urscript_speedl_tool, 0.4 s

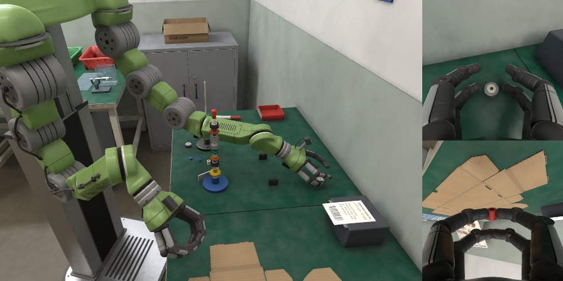R -47 553 401, 63 67 -38, 52 0 85, 7, tips 19 -11 130, 18 11 130, -18 5 129, -18 -5 130. L 369 638 750, 85 48 -20, -23 0 -97, 38, tips 18 27 147, 18 -27 146, -18 -27 147, -18 27 147. Base. Camera 678, -1 55 84, 100 2 0

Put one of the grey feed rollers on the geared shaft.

speedl(in_tool([0.000, 0.000, 0.000, 0.00, 0.00, 0.00]), a=5) # right
rq_move(255) # right
set_thumb([0.000, 0.000, 0.000]) # right
set_index([0.000, 0.000, 0.000]) # right
set_middle([0.000, 0.000, 0.000]) # right
set_ring([0.000, 0.000, 0.000]) # right
speedl(in_tool([-0.024, -0.002, 0.015, 0.00, 0.00, 0.00]), a=5) # left
rq_move(205) # left
set_thumb([0.000, -0.018, 0.000]) # left
set_index([0.000, 0.017, 0.000]) # left
set_middle([0.000, 0.019, 0.000]) # left
set_ring([0.000, -0.018, 0.000]) # left
set_base([0.000, 0.000, 0.000])
